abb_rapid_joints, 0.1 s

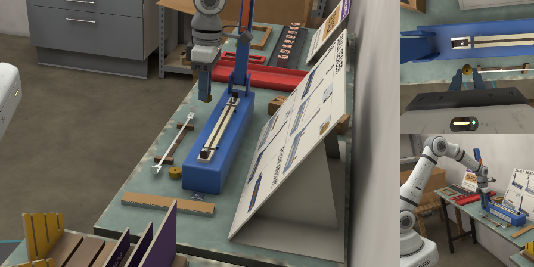R joints 6 37 92 0 52 12, 639 -57 83, -1 1 -100, -31 -95 0, 25. Torso joints 443. Base. Camera 506 -1198 592, 10 88 -47, 100 -9 4
MoveAbsJ [5.7,37.1,91.7,0.4,51.6,12.3], vmax, fine, tool0;
g_MoveTo 24.6;
Set_torso [442.9];
Set_base [0.0,0.0,0.0];

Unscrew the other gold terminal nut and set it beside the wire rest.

MoveAbsJ [5.7,40.2,93.0,0.4,47.1,14.1], vmax, fine, tool0;
g_MoveTo 11.9;
